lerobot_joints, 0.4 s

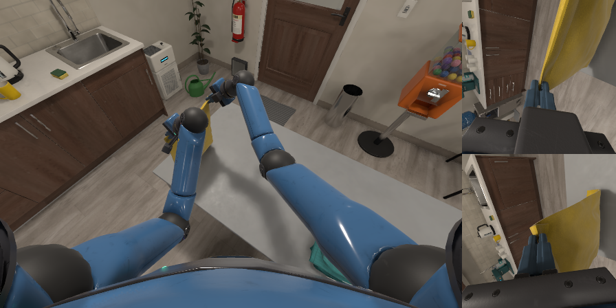R joints -16 49 59 30 -70 -130, 761 93 1194, 42 61 -67, -38 -55 -74, 4. L joints -16 20 115 -44 -111 -44, 560 230 1194, 39 57 -72, -41 -60 -69, 4. Torso joints 826. Base. Head 0 56. Camera 101 0 1740, 56 0 -83, 0 -100 0
{"right_j1.pos": -16.3, "right_j2.pos": 49.4, "right_j3.pos": 58.6, "right_j4.pos": 29.8, "right_j5.pos": -70.4, "right_j6.pos": -129.5, "right_grip.pos": 4, "left_j1.pos": -15.9, "left_j2.pos": 19.6, "left_j3.pos": 114.7, "left_j4.pos": -44.4, "left_j5.pos": -110.6, "left_j6.pos": -43.7, "left_grip.pos": 5, "t1.pos": 826.0, "forward.pos": 0.0, "left.pos": 0.0, "turn_left.pos": 0.0, "pan.pos": 0.0, "tilt.pos": 56.0}

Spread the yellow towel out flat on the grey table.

{"right_j1.pos": -14.6, "right_j2.pos": 44.4, "right_j3.pos": 65.1, "right_j4.pos": 27.1, "right_j5.pos": -77.0, "right_j6.pos": -129.6, "right_grip.pos": 0, "left_j1.pos": -20.4, "left_j2.pos": 16.2, "left_j3.pos": 115.1, "left_j4.pos": -42.6, "left_j5.pos": -113.1, "left_j6.pos": -37.3, "left_grip.pos": 1, "t1.pos": 826.0, "forward.pos": 0.0, "left.pos": 0.1, "turn_left.pos": 0.0, "pan.pos": -0.1, "tilt.pos": 56.0}
